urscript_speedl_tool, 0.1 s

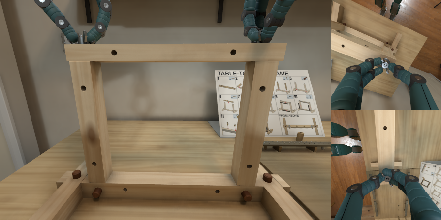R 158 -57 259, 0 100 0, 1 0 100, 1, tips 0 -10 143, 12 1 144, -12 15 146. L -142 -60 271, 0 100 -1, -94 0 -33, 11, tips 0 14 145, 12 -15 147, -12 -13 146. Base. Head 0 15. Camera 266, 0 27 96, 100 0 0

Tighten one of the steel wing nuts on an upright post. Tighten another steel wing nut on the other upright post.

speedl(in_tool([0.001, 0.006, 0.000, 0.00, -0.01, 0.71]), a=5) # right
rq_move(255) # right
set_thumb([0.000, 0.000, 0.000]) # right
set_index([0.000, 0.011, 0.014]) # right
set_middle([0.000, 0.000, 0.000]) # right
speedl(in_tool([0.002, -0.005, -0.001, -0.01, -0.05, 1.32]), a=5) # left
rq_move(233) # left
set_thumb([0.000, 0.019, 0.002]) # left
set_index([0.000, 0.000, 0.000]) # left
set_middle([0.000, 0.011, 0.005]) # left
set_base([0.000, 0.000, 0.00])
set_head([0.00, 0.00])
